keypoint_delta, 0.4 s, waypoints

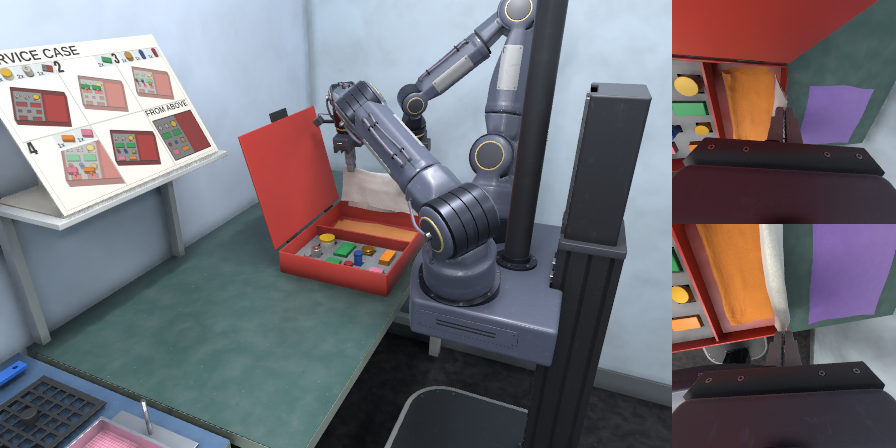R 209 469 1327, 9 98 19, 42 -21 88, 3. L 35 468 1411, 9 98 19, 43 -21 88, 2. Base. Camera 657, -1 42 91, 100 3 0

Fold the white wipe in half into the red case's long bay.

R498532501501501499504499507 L497533501499499501503498509 B500500500
